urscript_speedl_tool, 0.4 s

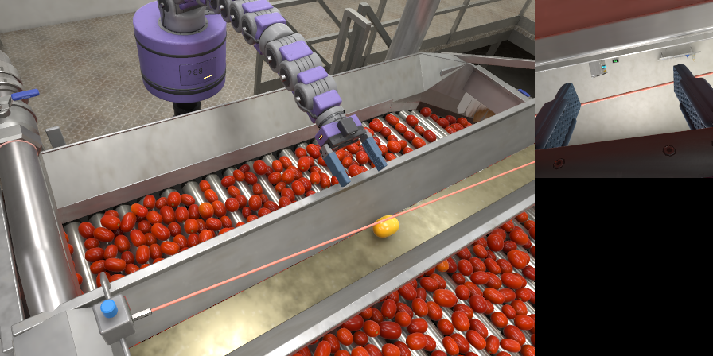R 263 618 581, 48 35 -80, 86 0 51, 94. Base. Camera 1109, 7 75 66, 100 -9 0

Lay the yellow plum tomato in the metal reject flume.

speedl(in_tool([-0.004, 0.001, -0.158, -0.01, 0.60, -0.01]), a=5)
rq_move(0)
set_base([0.000, 0.000, 0.002])
